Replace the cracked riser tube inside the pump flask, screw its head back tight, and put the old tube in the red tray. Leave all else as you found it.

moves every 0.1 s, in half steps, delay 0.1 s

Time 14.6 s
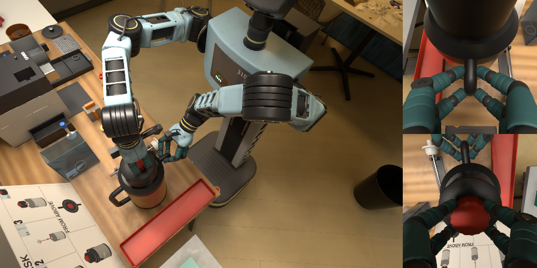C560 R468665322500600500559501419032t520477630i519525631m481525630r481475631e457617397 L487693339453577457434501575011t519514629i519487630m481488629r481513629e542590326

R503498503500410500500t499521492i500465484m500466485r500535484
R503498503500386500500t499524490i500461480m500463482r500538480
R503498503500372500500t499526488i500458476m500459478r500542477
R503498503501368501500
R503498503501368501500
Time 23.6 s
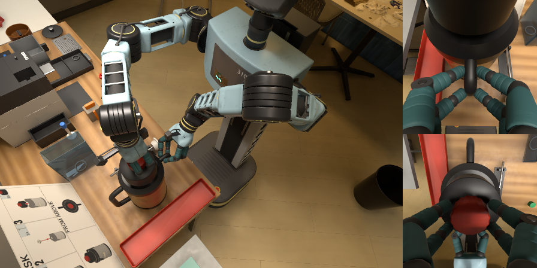C560 R468663322501600500441501581050t518467631i519533631m481533631r481467631e456622396 L487693339453577457434501575011t518514629i519487630m481488629r481513629e542590326

R501498501499634501500
R501498501500634500500t500505500i500495500m500495500r500505500
R501498501500634500500e505486497
R501500501500628500500t500505500i500495500
R501498501500588500500t500505500i500495500m500496500r500504500
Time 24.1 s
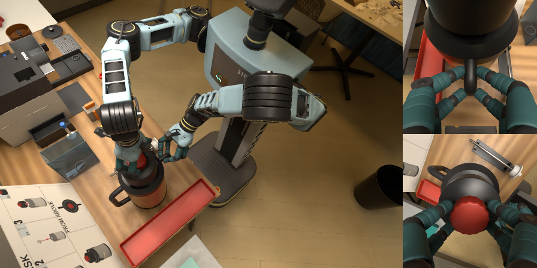C560 R468663322500600499540501592044t518471631i519530631m481531631r481470631e456621397 L487693339453577457433501575011t518514629i519487630m481488629r481513629e542590326

Rt500505500i500495500m500496500r500504500
Rt501500500i500500501m500496500r500504500
R503500503500492500500t500505499i500492499m500493499r500507499
R503498503500452500500t500517494i500475491m500476492r500524492
R503498503500408500500t500527489i500461481m500462482r500538482
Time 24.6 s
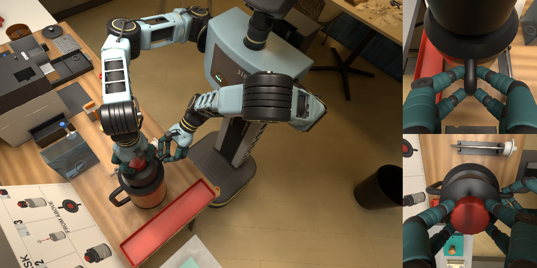C560 R468663322500600499569501572036t519474631i519526631m481527631r481473631e457620397 L487693339453577457434501575011t519514629i519487630m481488629r481513629e542590326

R503498503500378500500t500523491i500467485m500468486r500534485
R503498503500366500500i500466484m500467485r500534484
R503496503500364500500t499525490i500463481m500463482r500538481
R503496503500364500500t499527488i500459477m500460479r500541478
R503496503500364500500
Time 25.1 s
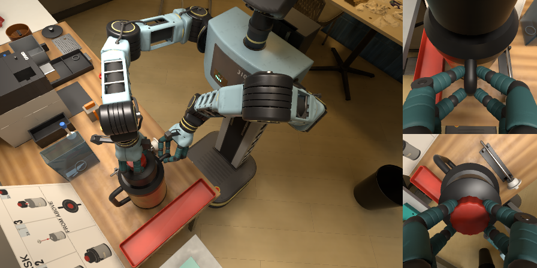C560 R467663322501600500483500598032t520476630i519524631m481525630r481475630e457621397 L487693339453577457434501575011t518514629i519487630m481488629r481513629e542590326

R503496503499364501500
R503496503499364501500
R503496503499364501500
R503496503500364500500
R503496503500364500500
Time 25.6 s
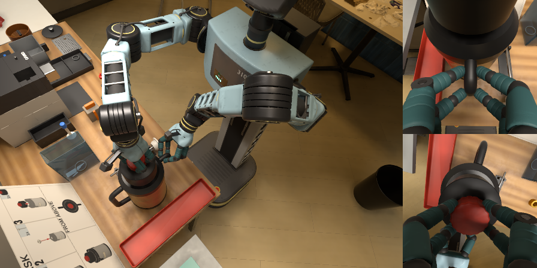C560 R468663322500600500406500534032t520477630i519524631m481525630r481475630e457622396 L487693339453577457434501575011t518515629i519487630m481488629r481513629e542590326

R503496503500366500500 Lt500479490i500537472
R503496503500366500500
R503496503499364499500
R503496503499364499500
R503496503500364500500
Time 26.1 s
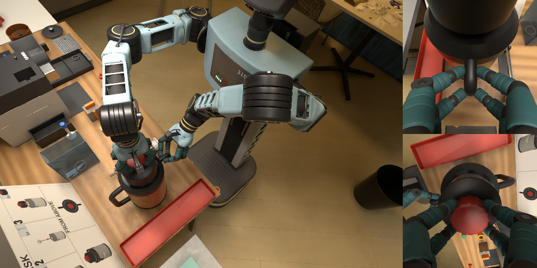C560 R468663322500600501417500445031t520477630i519524631m481525630r481475630e457623396 L487693339452577457434501575011t519515629i519487629m481488629r481513629e542590326

R503496503500370500500
R503492503500396500500
R500488503501428499500
R501490501501462499500t498526489i501459477m501460478r501541477
R501494501500484500500i501459477m501460478r501541477
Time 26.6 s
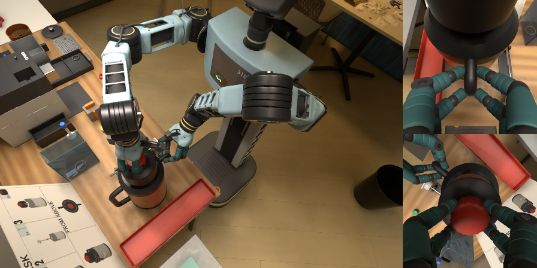C560 R468662322500600500493500400031t520477630i519524631m481525630r481475630e457623396 L487693339452577457433501575011t519515629i519487629m481488629r481513629e542590326

Ri501459477m501460478r501541477
Rt499521493i501466484m501467485r501534484
Rt499518494i502470487m502471488r502530487
R503496503i502470487m502471488r502530487 Lt500484493i500530481m500527484r500472484
R503488503i502470487m502471488r502530487 Lt500494498i500511495m500510496r500490496
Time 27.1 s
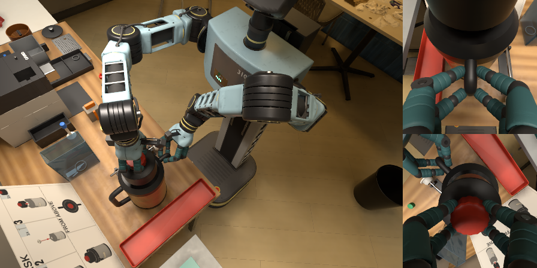C560 R468661322500600500497500400032t520476630i519524631m481525630r481475631e457623396 L487693339452577457434500575011t519515629i519487629m481488629r481514629e542590326

R503474503i502470487m502471488r502530487 L501496501t500501500i500499500m500499500r500501500
R501454501i502470487m502471488r502530487 L503494503t500503500i500497500m500497500r500503500
R499438504t498520493i502468485m502469486r502532485 L506492505t500505500i500495500m500496500r500504500
R492432515500502500500t498522491i502464482m502465483r502536482 L510484509t500508501i500491501m500490501r500508501
R482438532500506500500t498525490i502461479m502461480r502539479e494458524 L518476513503498500500t500506501m500490501
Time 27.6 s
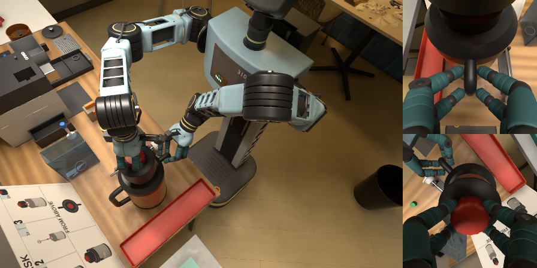C560 R467653322500600500497500400032t519476630i519524631m481525630r481475630e459619395 L487692340452577457434501575020t519519630i519483630m481484630r481518630e543589326

R462454560500512500500t499526489i502459477m502460478r502541477e470466551 L522466511513494501500i500494501
R444468584500518500500i502459477m502460478r502541477e454470579 L526460507526488501500r500503501
R430482603500524500500i502460477m502460478r502541477e445482601 L525460496540480500500t500501500
R422488612500526500500i502460477m502460478r502541477e447490608 L523462486552472501500i500499500
R419492618503526500500i502460477m502460478r502541477e454502612 L523464480560468502500r500501500
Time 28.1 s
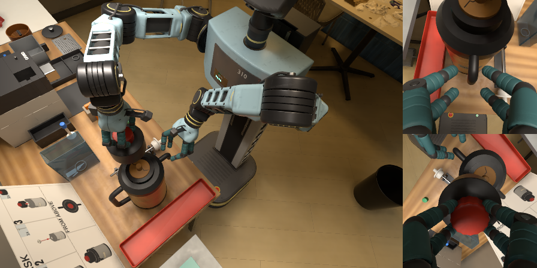C560 R458645335500600499487499401032t519477630i519524631m481525630r481475630e451613408 L492685341454581464429491570032t519524631i519476631m481475630r481524631e552586320

R421492619503526500500i502460477m502460478r502541477 L521464476562466502500m500500501
R421492619503526500500i502460477m502460478r502541477 L523464475562466502500
R421492619503526500500i502460477m502460478r502541477 L524464476564466500500
R422492615503526500500i502460477m502460478r502541477 L524466476565466502500
R428492608503524500500i502460477m502460478r502541477 L523466475565468502500
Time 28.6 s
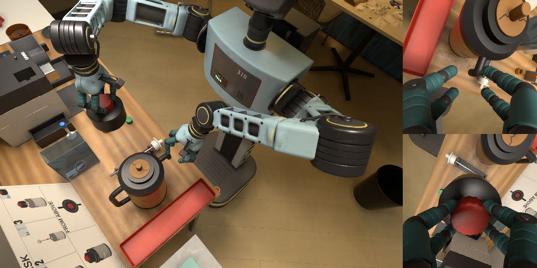C560 R438644363500600500466500406032t519477630i519524630m481525630r481475630e442616437 L497677336458591498414461534033t519525631i519475631m481475631r481525631e580594297

R443494586503520500500i502460477m502460478r502541477 L517470472564468503500
R460496560503514500500i502460477m502460478r502541477 L508474470562466502500
R478498534i502460477m502460478r502541477 L491480468564466500500
R492498515i502460478m502460478r502541477 L477486466564466500500
Ri502460478m502460478r502541477 L465490464564468500500
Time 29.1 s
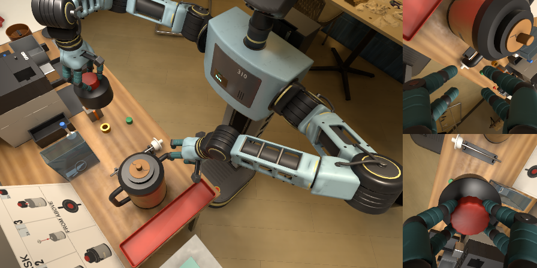C560 R427643378500600501455501411032t519477630i519524630m481525630r481475630e442618447 L498671330453582531412454489033t519525631i519475631m481475631r481525631e596611289

Ri502460478m502460478r502541477 L459492461562468502500
Ri502460477m502460478r502541477 L457494461564466503500
Rt498526490i502460477m503460478r502541477 L455494463564466503500
Ri503460477m503460478r503541477 L455496463564466503500
Ri503460478m503460478r503541477 L455496463562466502500
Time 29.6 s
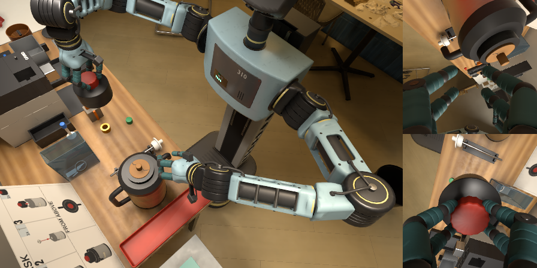C560 R427643378500600501455501411032t519476630i519524630m481525630r481475630e442618447 L488669322441560553421469447033t519525631i519475631m481475631r481525631e596623285

Ri503460477m503460478r503541477 L457496464561466503500
Ri503460477m503460478r503541477 L460494470557468502500
Ri503460477m503460478r503541477 L469496478546474503500
Ri503460478m503460478r503541477 L479496484533482502500
Ri503460478m503460478r503541477 L490498494517490502500
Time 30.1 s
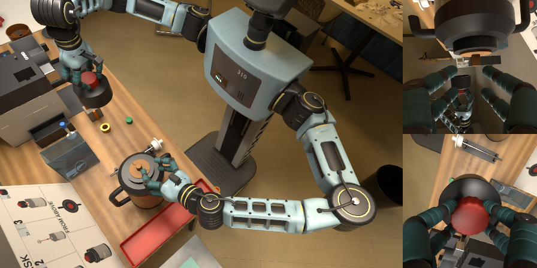C560 R427643378500600501455501411032t519476630i519524630m481525630r481475630e442618447 L479668315427535559436496423033t519525631i519475631m481475631r481525631e594633284

Ri503460477m503460478r503541477 L497498497
Ri503460477m503460478r503541477
Ri503460478m503460478r503541477
Ri503460478m503460478r503541477
Ri503460478m503460478r503541477
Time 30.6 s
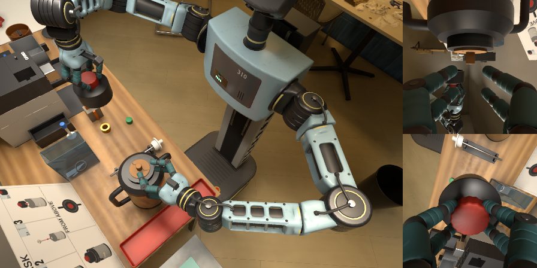C560 R427643378500600501455501411032t519476630i519524630m481525630r481475630e442618447 L478667314425532558439500421033t519525631i519475631m481475631r481525631e594633284

Ri503460478m503460478r503541477
Ri503460478m503460478r503541477
Ri503460477m503460478r503541477 L502498504
Ri503460477m503460478r503541477
Ri503460478m503460478r503541477
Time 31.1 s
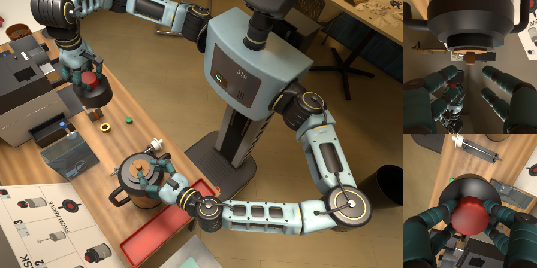C560 R427643378500600501455501411032t519476630i519524630m481525630r481475630e442618447 L478667314425532558439499421033t519525631i519475631m481475631r481525631e594633284

Ri503460477m503460477r503541476
Ri503460477m503460477r503541476 L501498501501500501500
Ri503460477m503460477r503541476
Ri503460477m503460477r503541477 L499500504t500498500i500504499m500505499r500495499
Rt498525490i503460477m503460477r503541476 L492504509t500489497i500518494m500519494r500481494
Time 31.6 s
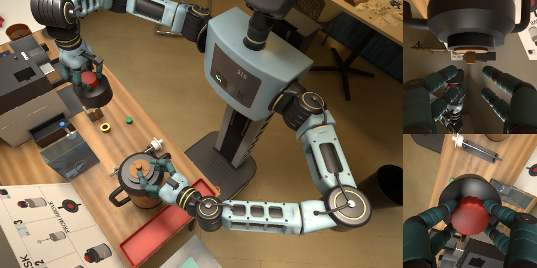C560 R427643378500600501455501411032t519476630i519524630m481525630r481475630e442618447 L478667314425532558439500421033t519525631i519475631m481475631r481525631e594634284

Ri503460477m503460477r503541476 L481508518t500496499i500507498m500507498r500493498e474498499
Ri503460477m503460477r503541476 L470514527501500501500t500487496i500520493m500520492r500480493e462502498
Ri503460477m503460477r503541476 L462516531t500503502i500493503m500492503r500507503
Ri503460477m503460477r503541476 L462516531501500501500
Ri503460477m503460477r503541476 L469512526
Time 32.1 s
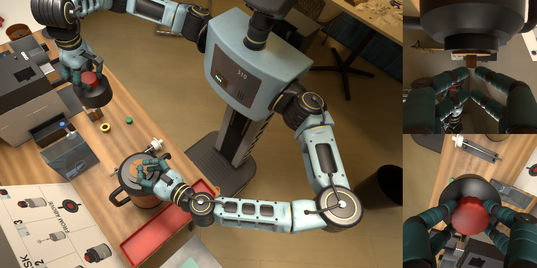C560 R427643378500600501455501411032t519476630i519524630m481525630r481475630e442618447 L473670318425531559438500421007t519514628i519491627m481491627r481509627e588634284

Ri503460477m503460477r503541476 L479510521
Ri503460477m503460477r503541476 L488506513t500496500i500503500m500504500r500496500
Ri503460477m503460477r503541476 L496502507500498500500i500504500m500505500r500495500
Ri503460477m503460477r503541476 Lt500495500m500505500
Ri503460477m503460477r503541476 L503498503500500500500t500496500i500504500m500505500r500496500
